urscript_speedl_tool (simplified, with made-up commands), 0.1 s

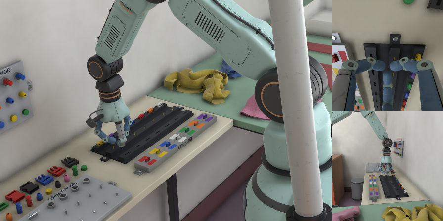R -199 816 1388, 3 100 3, -41 -2 91, 12, tips 0 -14 133, 12 7 132, -12 7 132. Base. Camera 855, -3 46 89, 100 7 0

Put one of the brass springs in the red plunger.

speedl(in_tool([0.028, 0.024, 0.048, 0.07, 0.07, 0.03]), a=5)
rq_move(233)
set_thumb([0.000, 0.000, 0.000])
set_index([0.000, 0.000, 0.000])
set_middle([0.000, 0.000, 0.000])
set_base([0.000, 0.000, 0.00])
